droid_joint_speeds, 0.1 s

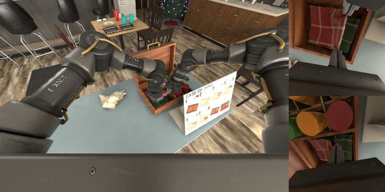R joints 98 24 -122 96 -51 3 40, 558 -175 104, 9 14 -99, -85 -50 -15, 2. L joints 95 -11 -115 87 -62 -6 127, 500 -73 104, 21 -8 -97, -86 -50 -14, 4. Torso joints 776. Base. Head 0 54. Camera 123 0 662, 58 0 -81, 0 -100 0

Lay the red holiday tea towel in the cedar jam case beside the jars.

[-0.08, -0.02, -0.04, -0.05, -0.04, 0.05, 0.01, 0.96, -0.01, -0.04, -0.17, -0.05, 0.24, 0.16, -0.01, 1.00, -0.016, 0.000, 0.000, 0.00, 0.00, 0.00]
